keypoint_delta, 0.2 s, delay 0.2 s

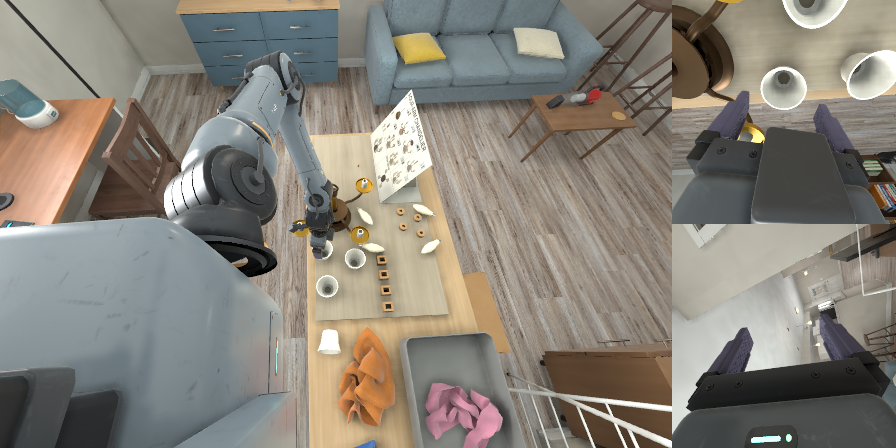R 452 243 -419, 98 -18 3, 16 95 26, 94. L -53 867 352, 0 100 0, -20 0 -98, 94. Base. Head 85 63. Camera 1804, 0 89 45, 100 0 0

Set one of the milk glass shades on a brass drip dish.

R500500500 L500519500499499500499500500 B500500500 E500500
